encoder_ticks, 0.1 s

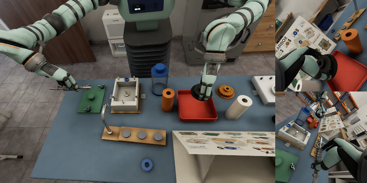R joints 74 54 -31 59 131 -108 -17, 618 -288 212, 0 0 -100, 36 93 0, 31, tips 13 10 105, 12 69 105, 5 38 53. L joints 76 63 -63 98 82 -73 66, 599 203 134, 0 0 -100, -98 20 0, 57, tips 12 -5 105, 19 -74 106, 4 -75 105. Torso joints 225. Base. Camera 940 8 601, -59 -9 -80, -2 99 -10
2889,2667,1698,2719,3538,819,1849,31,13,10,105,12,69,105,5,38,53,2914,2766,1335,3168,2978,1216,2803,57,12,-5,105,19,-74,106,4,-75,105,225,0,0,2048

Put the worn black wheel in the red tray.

2888,2669,1698,2723,3539,819,1851,16,13,21,104,13,58,104,5,38,53,2876,2755,1333,3159,2945,1266,2754,42,15,-39,99,18,-50,103,4,-62,103,226,0,0,2048
